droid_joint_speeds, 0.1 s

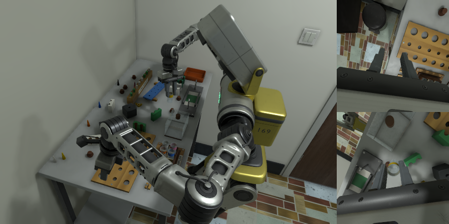R joints 122 50 -113 122 -60 78 -66, 331 -154 155, -14 15 -98, 76 65 -1, 27. L joints 130 71 -121 107 -83 83 33, 438 360 171, 21 0 -98, 0 -100 0, 37. Torso joints 385. Base. Camera 179 792 833, 13 -76 -64, -97 -22 6

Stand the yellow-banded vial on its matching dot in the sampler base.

[-0.12, -0.85, 0.26, -0.07, 0.07, -0.35, 0.71, 0.79, 0.00, 0.00, 0.00, 0.00, 0.00, 0.00, 0.00, 0.66, 0.000, 0.000, 0.000, 0.00]
